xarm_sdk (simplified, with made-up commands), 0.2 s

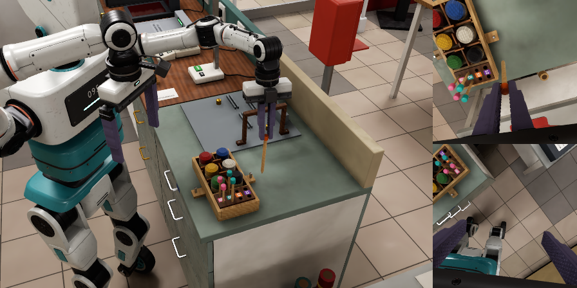R 410 -158 422, 0 0 -100, 0 -100 0, 128. L 594 197 243, 10 -13 -99, 79 61 0, 13. Base. Camera 905 -733 1024, -35 68 -64, 89 45 -1
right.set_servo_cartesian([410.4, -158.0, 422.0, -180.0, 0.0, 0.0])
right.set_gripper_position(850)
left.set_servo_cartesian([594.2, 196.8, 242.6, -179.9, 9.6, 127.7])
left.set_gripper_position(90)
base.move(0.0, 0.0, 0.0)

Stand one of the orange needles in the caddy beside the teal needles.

right.set_servo_cartesian([410.4, -158.3, 421.7, -179.9, 0.0, 0.0])
left.set_servo_cartesian([582.3, 145.7, 241.9, -179.7, 9.7, 124.8])
left.set_gripper_position(0)
